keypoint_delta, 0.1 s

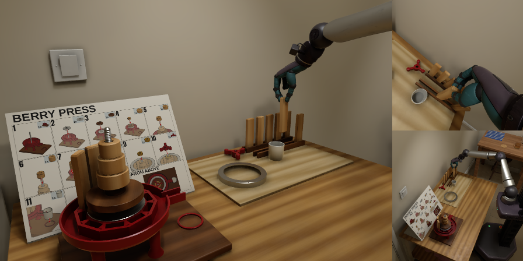R 309 186 985, 0 100 0, -61 0 79, 7, tips 15 35 124, 24 57 125, 6 57 125, -10 41 58, -21 41 52. Base. Camera 402, -1 29 96, 100 3 0

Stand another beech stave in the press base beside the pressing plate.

R458472456498499507502499493t502517494i498491497m499491496r500500499l500500500 B500500500
